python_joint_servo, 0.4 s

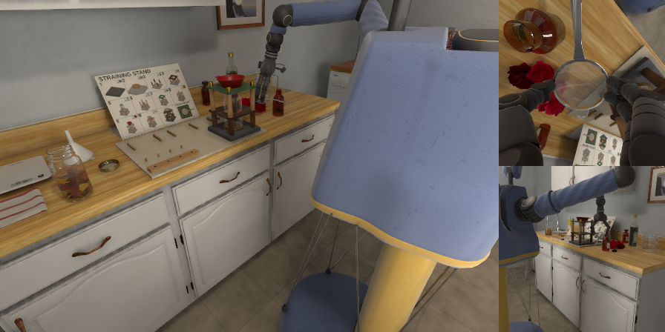R joints 135 63 -124 126 -74 12 42, 641 -368 1046, 20 9 -97, -33 94 2, 88, tips 0 -59 176, 15 52 178, -15 52 178. Torso joints 623. Base. Camera -36 776 1426, 48 -71 -52, -84 -54 -2
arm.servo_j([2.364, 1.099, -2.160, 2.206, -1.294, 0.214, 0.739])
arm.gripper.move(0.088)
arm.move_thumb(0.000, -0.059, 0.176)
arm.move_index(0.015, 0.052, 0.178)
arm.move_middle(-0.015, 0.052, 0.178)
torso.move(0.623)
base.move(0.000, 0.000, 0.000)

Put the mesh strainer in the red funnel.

arm.servo_j([2.437, 1.067, -2.151, 2.142, -1.335, 0.372, 0.427])
arm.gripper.move(0.073)
arm.move_thumb(0.000, -0.046, 0.176)
arm.move_index(0.015, 0.042, 0.178)
arm.move_middle(-0.015, 0.043, 0.178)
